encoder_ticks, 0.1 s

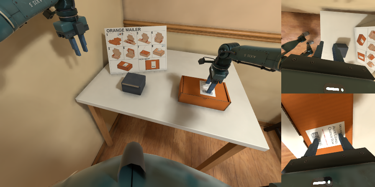R joints 93 43 -116 56 -75 70 -60, 578 -402 84, 3 -1 -100, 94 -35 3, 67. L joints 101 21 -89 43 -86 101 -97, 619 228 284, 1 -1 -100, 87 -49 1, 30. Torso joints 398. Base. Head -3 46. Camera 108 -3 528, 70 -4 -71, -5 -100 0
3112,2542,724,2687,1197,2850,1367,67,3202,2289,1034,2540,1068,3195,943,30,398,0,0,2048,2015,2568

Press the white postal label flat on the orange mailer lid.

3137,2560,723,2720,1189,2864,1381,67,3203,2289,1034,2541,1068,3195,944,30,398,0,0,2048,2015,2568
